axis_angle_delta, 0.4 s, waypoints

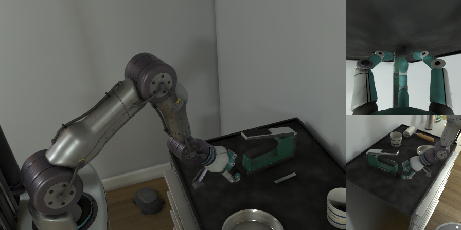R 515 156 43, 66 22 -72, 6 94 34, 34, tips 0 -30 119, 25 14 123, 12 -7 99. Camera 214 -641 837, 15 81 -57, 96 -25 -11

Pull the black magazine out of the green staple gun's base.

position: 0.3 0.1 -0.4; rotation: 0.76 -0.09 -0.64 1.1; gripper: 3.3; thumb: 0.0 0.1 -0.1; index: 0.0 0.0 0.0; middle: 0.0 0.0 0.0
